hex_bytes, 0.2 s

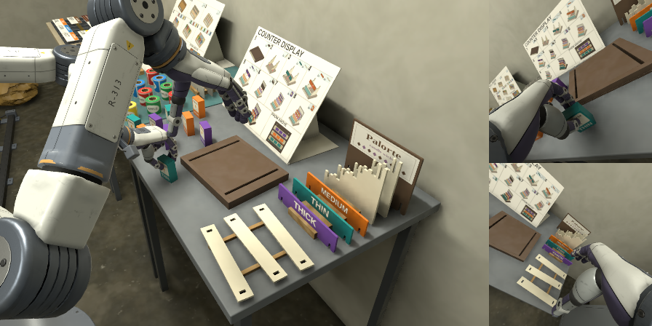R -66 327 567, 0 100 0, 86 0 52, 96, tips 15 -12 123, 21 106 124, 4 106 125, -13 107 122, -28 104 102. L -210 603 830, 21 95 21, -67 30 -68, 21, tips 15 -29 124, 23 -65 125, 6 -65 125, -10 -40 64, -21 -39 58. Base. Camera 664, 0 59 81, 100 0 0

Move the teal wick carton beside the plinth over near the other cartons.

8008008008008008000008008008008008008008008008008008008008008008008017E17A0800800800F008008008008008157FE7FE8187FE8008007EC8058007F2800800800
